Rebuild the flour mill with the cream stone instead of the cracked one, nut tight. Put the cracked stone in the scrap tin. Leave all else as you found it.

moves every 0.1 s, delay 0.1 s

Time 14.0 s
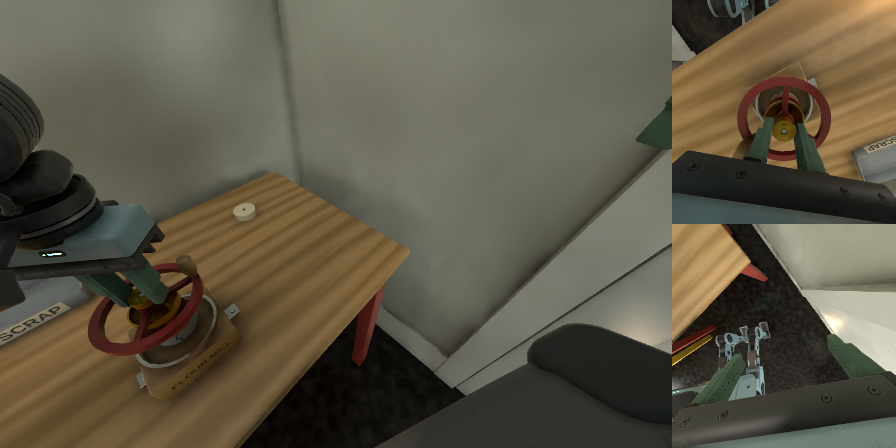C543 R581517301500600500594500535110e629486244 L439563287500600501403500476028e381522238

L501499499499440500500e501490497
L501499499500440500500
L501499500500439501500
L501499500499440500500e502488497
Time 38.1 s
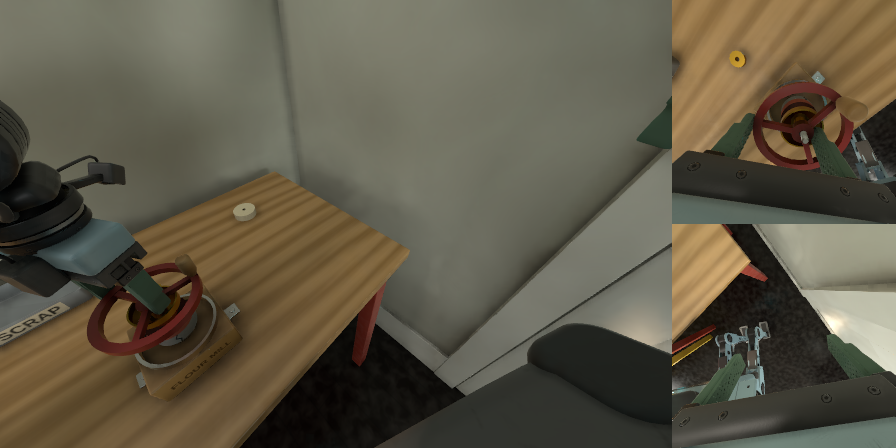C543 R581517301500600500594500535110e629486244 L433567288500600500598500478076e379517233

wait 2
L500493501
L500485501
L500475501
L497469499
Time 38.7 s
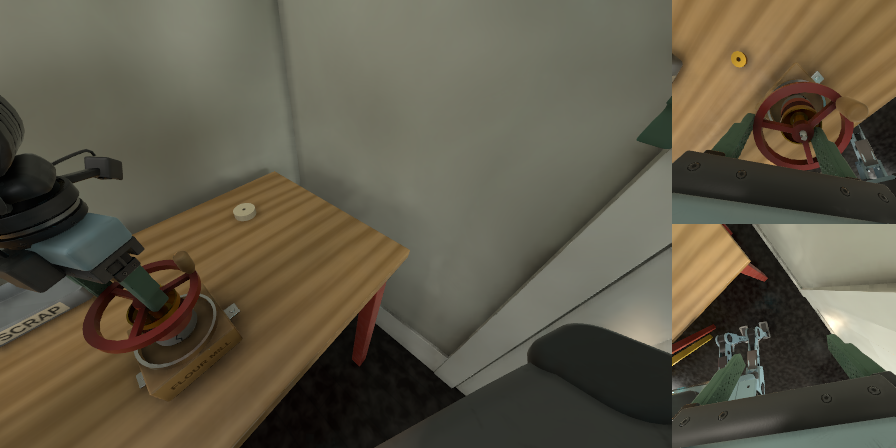C543 R581517301500600500594500535110e629486244 L433564288500600500598500478075e379516233

L483474490
L467485481e484499469
L459498476
L458508476
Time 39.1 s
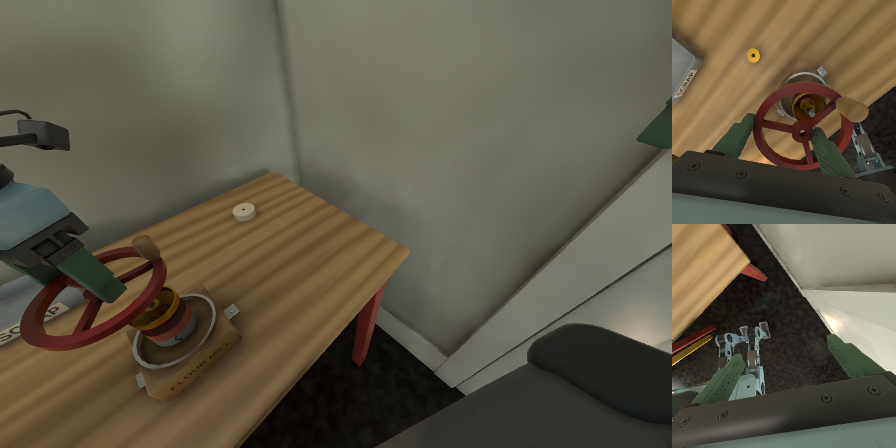C543 R581517301500600500594500535110e628486244 L425554284500600500598500478075e376513226

L460516477
L462522478
L466528480
L470533482
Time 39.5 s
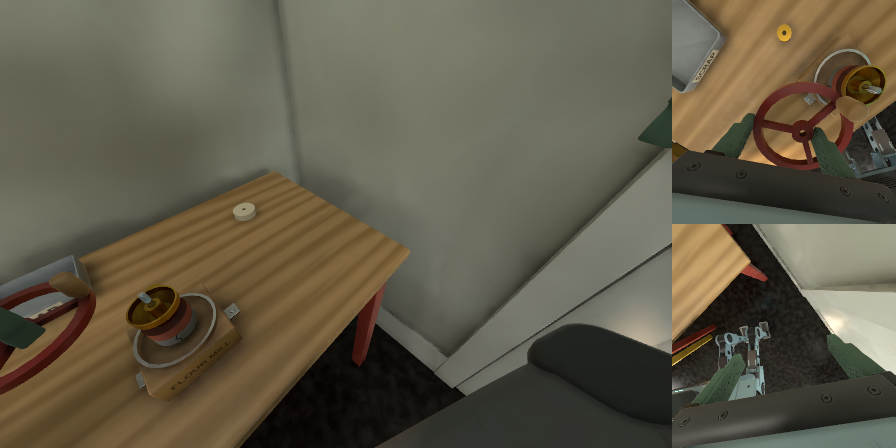C543 R581517300500600500594500535110e629486244 L408560273500600500598500478075e368521210

L475539486e493517472
L479542489
L485543492
L490543494500500499500
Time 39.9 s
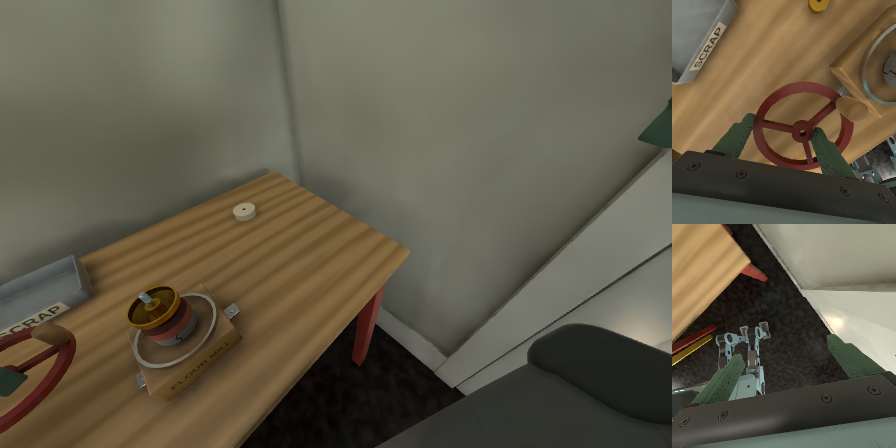C543 R581517300500600500594500535110e629486244 L397577267499600500598501478075e365529198

L495538496
L498532498
L500523500
L500515500
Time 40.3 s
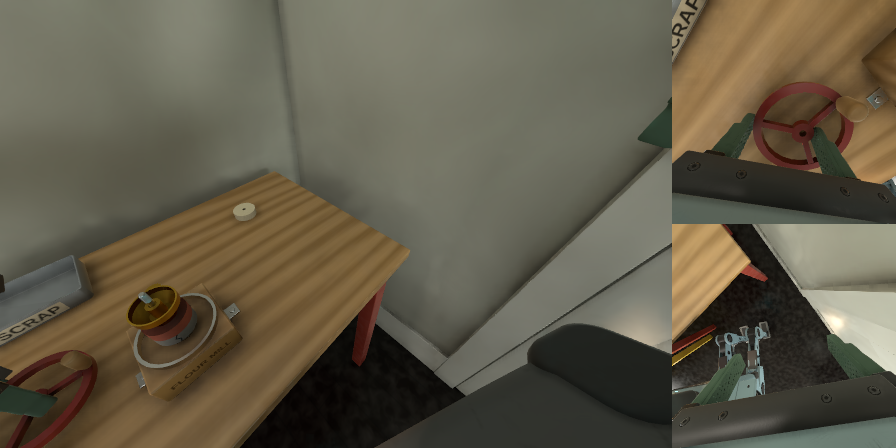C543 R581517300500600500594500535110e629486244 L394594265500600500598500478075e364536194

L500509500
L500505500
hold
hold
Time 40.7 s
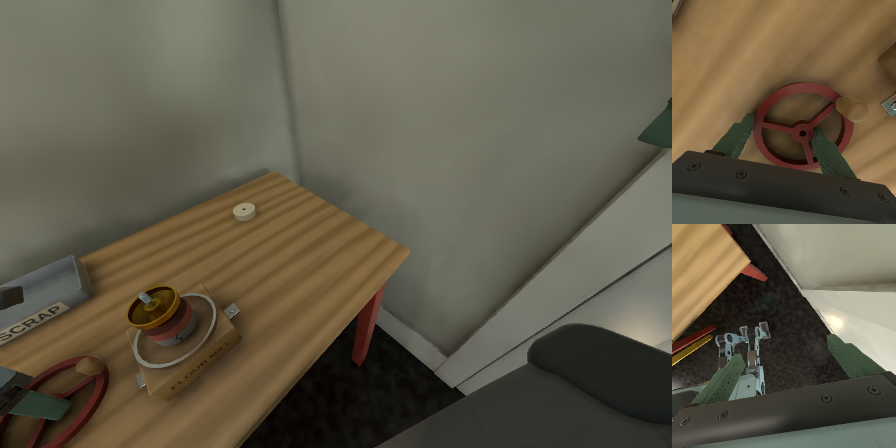C543 R581517300500600500594500535110e629486244 L393599265500600500598500478075e364537195

L500501500500500500514
hold
hold
hold
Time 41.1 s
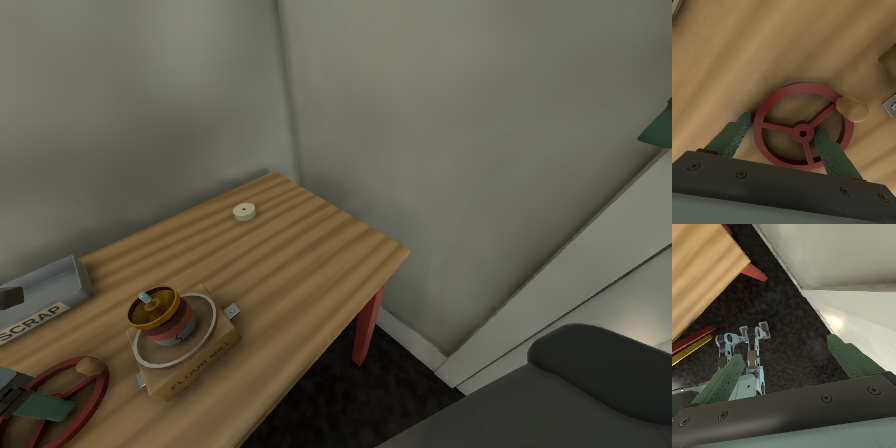C543 R581517300500600500594500535110e629486244 L393599265499600500598501478089e364537195

L500498500
L500490500
L501478500
Re500500499 L504466502e501487501
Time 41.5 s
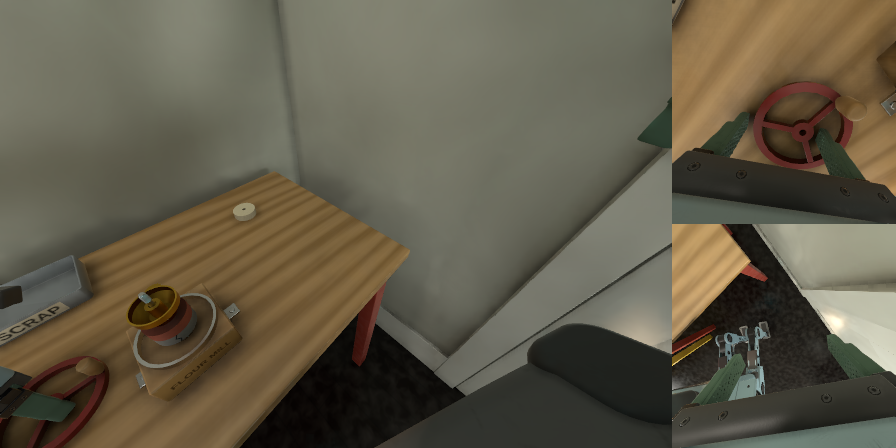C543 R581517300500600500594500535110e629486244 L393597265499600500598500478089e364537194

L507458504500500500484e501484505
L514455507e502483512
L520457509e504482520
L526460512e506481527
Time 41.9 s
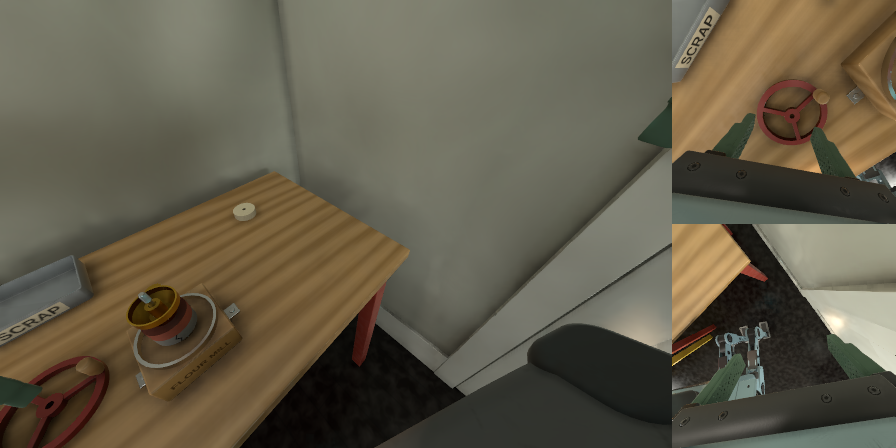C543 R581517300500600500594499535110e628486244 L397580267500600501598500478073e365531197

L531463514e508479530
L535468516e511477533
L537473518
L540478519
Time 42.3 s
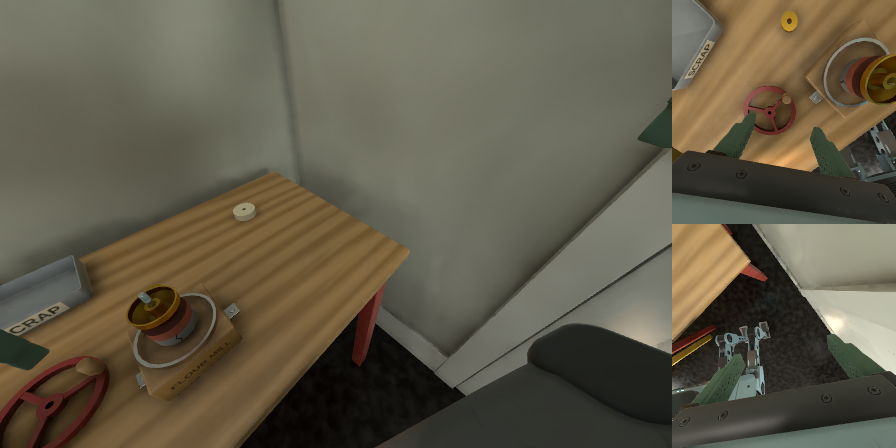C543 R581517300500600500594499535110e629486244 L410564273500600500598500478073e368522209

L542483520
L544492521
L543501520e522488536
L533516515
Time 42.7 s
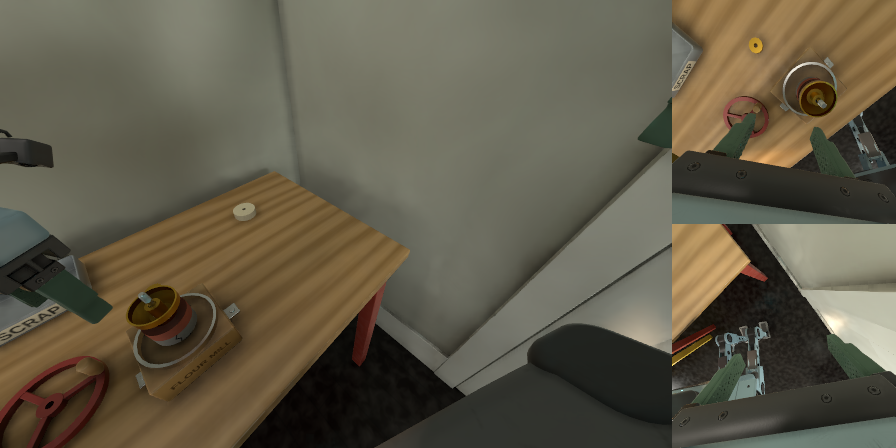C543 R581517300501600500594499535110e628486244 L428557281500600500598500478073e376514226

L521526510
L510528505
L503523502
L500516500
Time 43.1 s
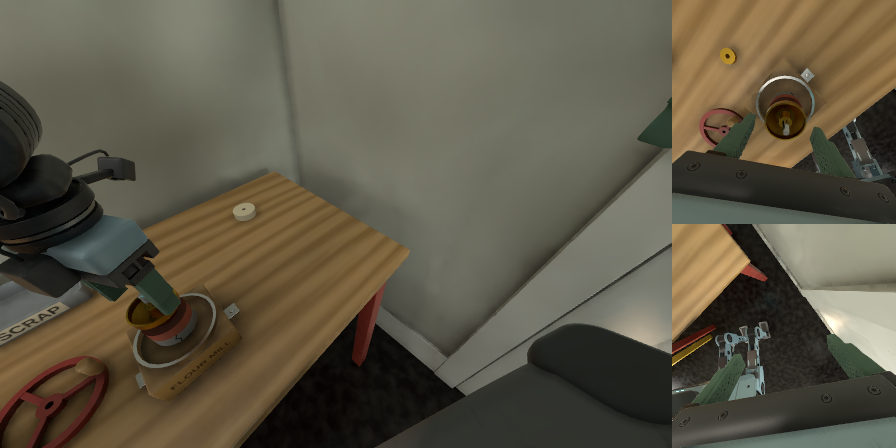C543 R581517300500600500594499535110e629486244 L439566286500600500598500478073e381516235

L500511500
L499506500
L499504500
hold
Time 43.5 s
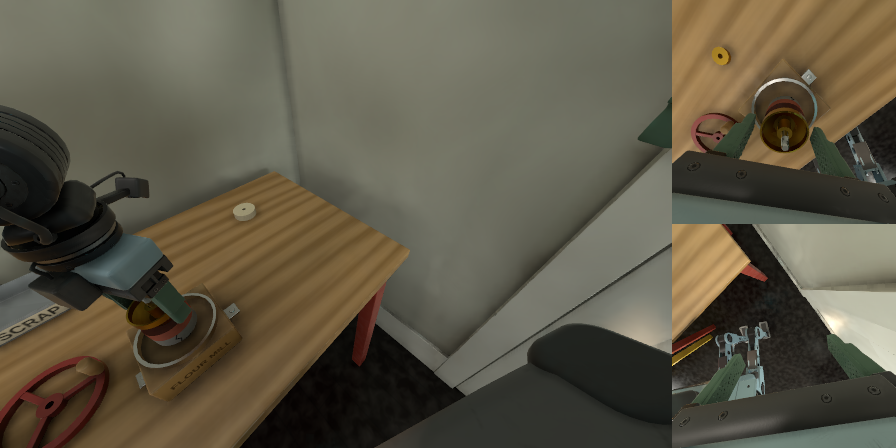C543 R581517300500600500594500535110e629486244 L439571287500600501598500478073e380518236

hold
L501500500500500500469
hold
hold
